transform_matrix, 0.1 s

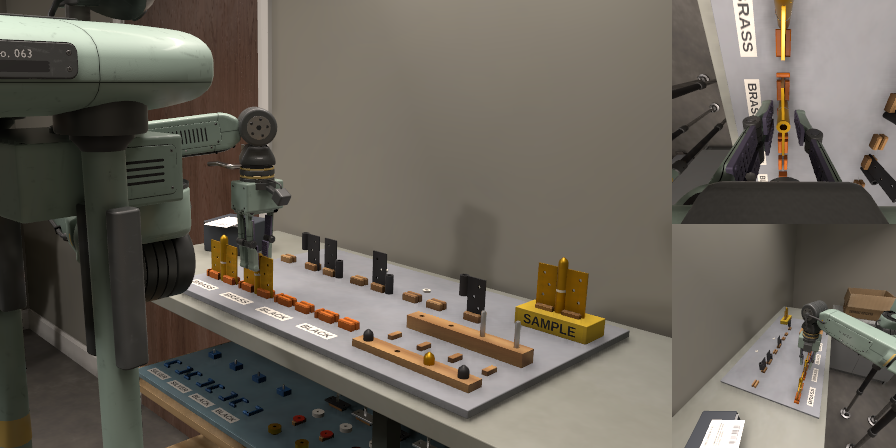R 585 162 84, 0 0 -100, 99 -10 0, 27. Base. Camera -294 -798 425, 74 64 -21, 66 -75 2
matrix: 0.103 0.995 0.004 0.585 0.995 -0.103 0.000 0.162 0.000 0.004 -1.000 0.084; gripper: 0.027
base: 0.000 0.000 0.000

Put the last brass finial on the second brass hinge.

matrix: 0.102 0.995 0.005 0.585 0.995 -0.102 -0.001 0.162 0.000 0.005 -1.000 0.088
